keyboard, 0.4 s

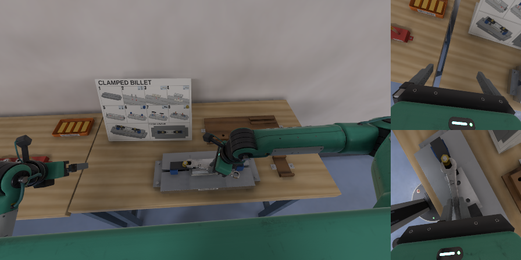R 65 593 276, -35 94 7, 27 3 96, 17. L -453 540 251, -7 86 51, 99 0 13, 110. Base. Head -4 52. Camera 1544, 0 79 61, 100 0 0

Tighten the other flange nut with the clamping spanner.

R> a10 x17
